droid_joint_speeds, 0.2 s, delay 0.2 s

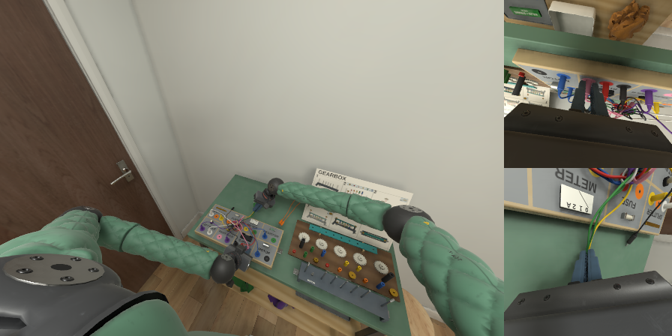R joints 66 10 -99 75 -85 52 -142, 712 233 33, -21 45 -87, -29 82 50, 3. L joints 29 58 -88 133 -17 -69 86, 472 188 48, 72 -12 -69, 17 99 0, 11. Torso joints 898. Camera 141 36 828, 73 28 -63, 36 -93 0

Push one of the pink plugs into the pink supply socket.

[0.00, -0.01, 0.00, -0.01, 0.00, 0.01, 0.01, 0.87, 0.01, 0.01, 0.01, 0.03, 0.03, -0.02, -0.02, 1.00, -0.001]
